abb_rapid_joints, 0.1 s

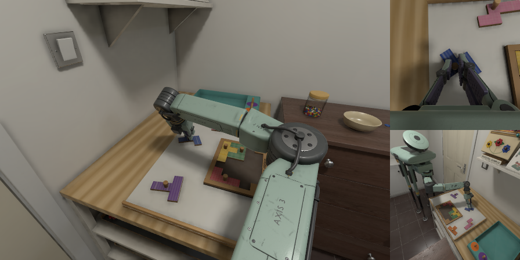R joints 36 105 -89 95 -108 84 82, 870 74 849, 53 -19 -83, -34 -94 0, 14. Torso joints 533. Base. Camera 245 6 1282, 83 5 -55, 6 -100 0
MoveAbsJ [35.5,105.5,-89.3,95.1,-108.3,83.5,81.9], vmax, fine, tool0;
g_MoveTo 14.5;
Set_torso [532.9];
Set_base [0.0,0.0,0.0];

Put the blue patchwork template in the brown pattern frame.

MoveAbsJ [35.5,106.2,-88.5,94.7,-107.5,84.0,81.3], vmax, fine, tool0;
g_MoveTo 0.0;
Set_base [-0.1,0.0,0.0];
